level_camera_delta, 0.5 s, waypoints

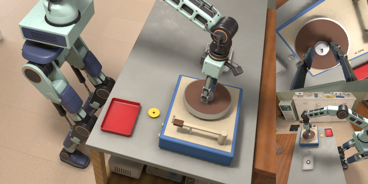R 270 905 804, 0 100 -1, -52 -1 -85, 54. Base. Camera 1822, 1 75 66, 100 -1 0

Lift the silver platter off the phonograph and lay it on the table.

R500499500500500500472 B500500500
